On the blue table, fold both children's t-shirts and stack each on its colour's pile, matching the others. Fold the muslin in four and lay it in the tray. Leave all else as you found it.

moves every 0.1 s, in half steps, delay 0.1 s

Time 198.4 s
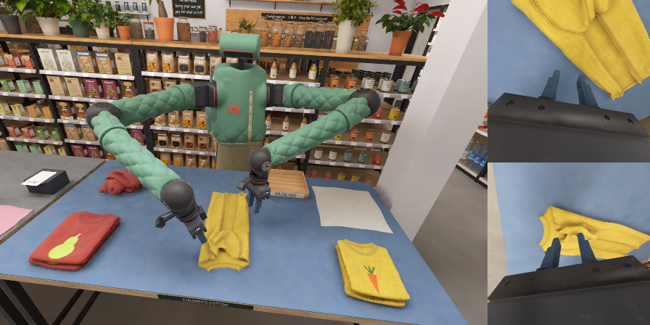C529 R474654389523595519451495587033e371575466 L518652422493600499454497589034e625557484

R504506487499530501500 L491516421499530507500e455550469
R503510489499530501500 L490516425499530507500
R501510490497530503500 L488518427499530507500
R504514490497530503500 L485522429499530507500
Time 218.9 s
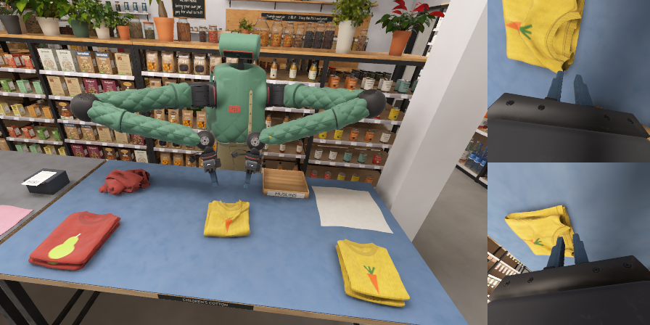C529 R477657469525592470502531595017e342574489 L512656468484594470502531595022e637557492

R495498462508498500500 L497498463508498500500
R492498445511498500510 L495500448508498500509
R492500436513498501500e508488491 L497502438511498500500
R494500432514496500506e511484489 L497502432514496500505e481508485
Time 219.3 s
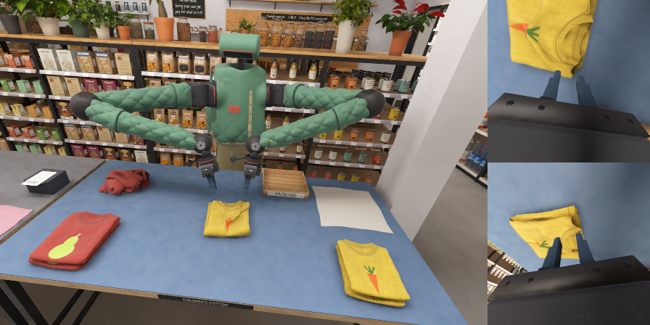C529 R476657457525594477501523597028e342572489 L511657457484596477501523597031e635557490

R494498432514496500500e515488484 L498500434514496500500e477508483
R495498431513498498505e518494481 L498502434514496500504e476514482
R497502432511498500500 L499504435514496500500e476520482
R499502432513496501500 L499504435513498501500e474528480
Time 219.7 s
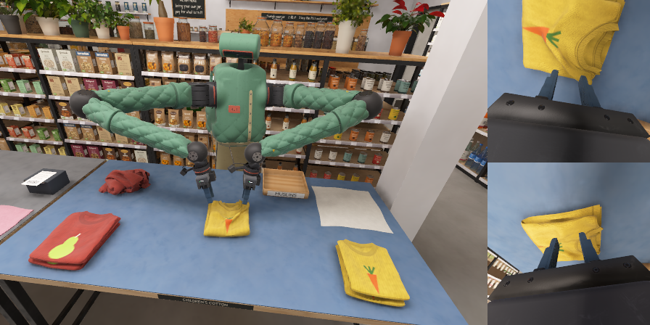C529 R474658441526596488498513599039e345570486 L510658442485598488498512599040e630558487

R501502431516498501500 L499504432513498501500e469530478
R502504429517500500500 L501506431516500501500e469532478
R501510431517500500500 L502510432517500500500
R504514434516500501500 L501514436516500501500
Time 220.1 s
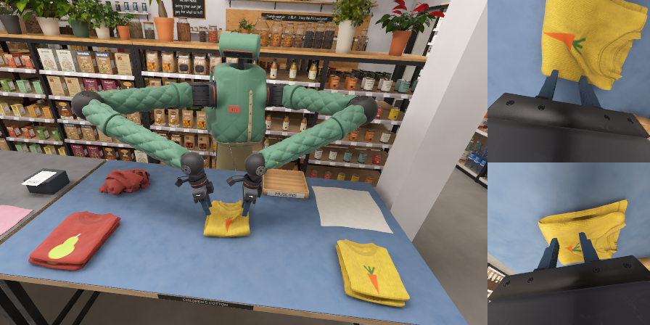C529 R474660426526597501497500600039e352570480 L510660426484599500497500600040e624564483

R505522446511500500500 L502522449511500500500
R507528459508500500500 L501528462508500500500
R505528475 L498528476
R504522487 L500522489e476522487
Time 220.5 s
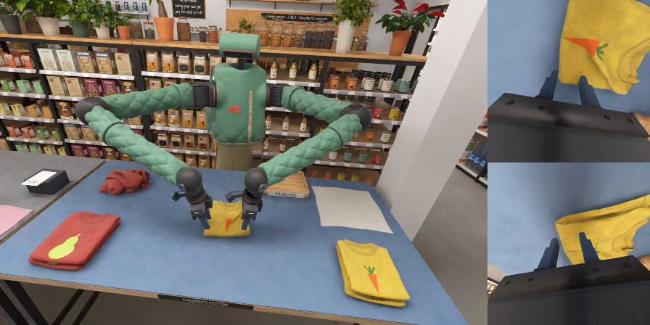C529 R475666416526596508497493600039e358574475 L510666417484598507497492600040e619571480

L500508497e483512492
hold
R501496501 L501496501
hold
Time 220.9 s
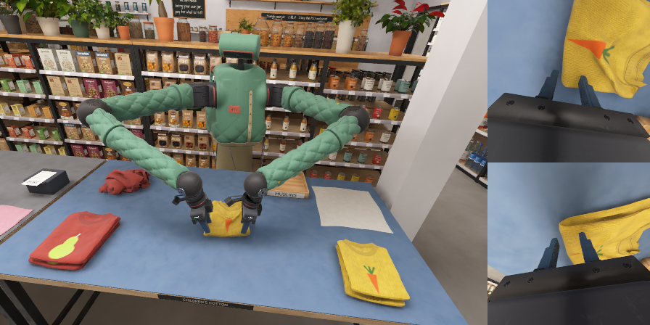C529 R475668415526596507497493600039e358575475 L510668416484599507497493600040e618571479

hold
hold
L500496503
R501496504
L500496503
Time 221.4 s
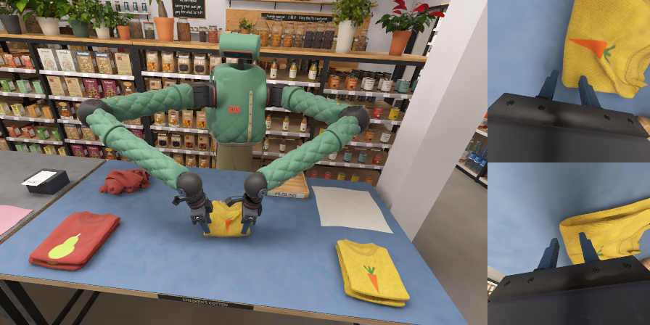C529 R475668415526596507497493600039e358575474 L510668416484599507497493600040e618571479

L500496503
hold
hold
R501502501 L501502501
R503508503 L501508504
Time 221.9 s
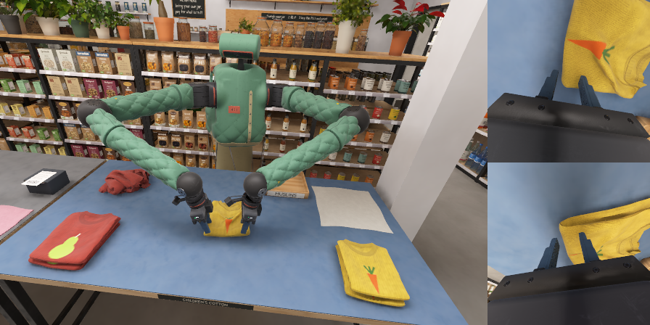C529 R475668415526596507497493600039e358575474 L509668416484599507497493600040e618571479

R503514506e514510489 L503514506
R503516506e518508487 L503516506
R503516503 L503518506
R504518504 L501520507
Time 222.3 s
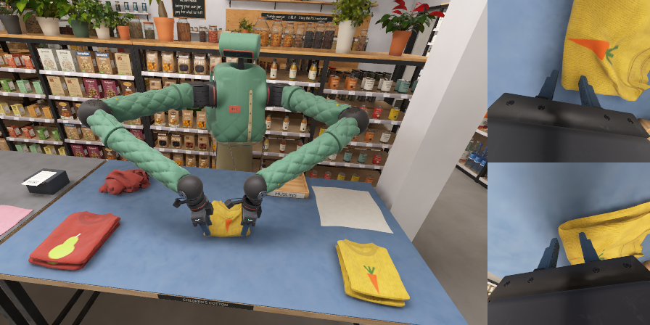C529 R476672416526596507497493600039e359576474 L510672417484599507497493600040e618574479

R504514504 L501514504
R503516506 L503518506
R503514503 L503516506
R503510503 L501510504
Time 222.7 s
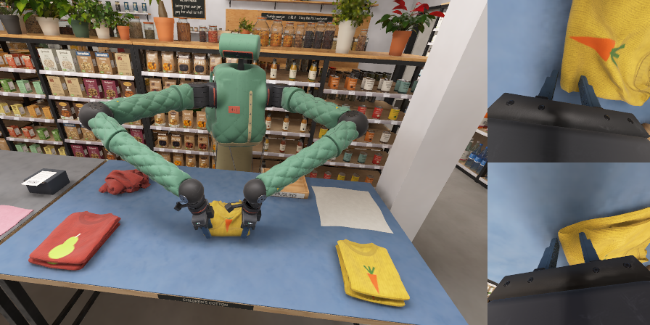C529 R476676416526596507497493600039e360578473 L510676418484599507497493600040e618576479

hold
hold
hold
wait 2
R501502504500500500495 L501502504500500500494
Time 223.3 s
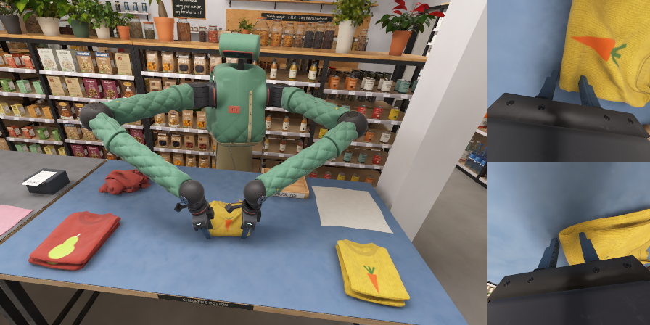C529 R476676416526596507497493600039e360578473 L510676418484599507497493600040e618577479

R501502507500500500490 L501502507500500500489
R501502510 L501502510
R501502510499500501490 L503504508499500501494
R500502508 L500504508
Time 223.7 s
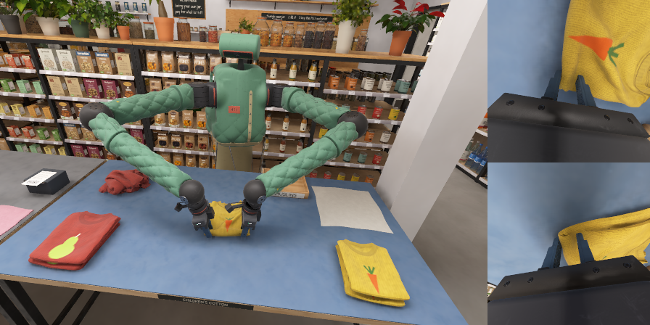C529 R476676417526596508497493600024e360578473 L510676419484599507497493600024e619577479

R500504508500500500494 L500504508500500500494
R501504510 L501504510
R500504508500500500494 L500504508500500500493e490506496
R501504510 L501504510
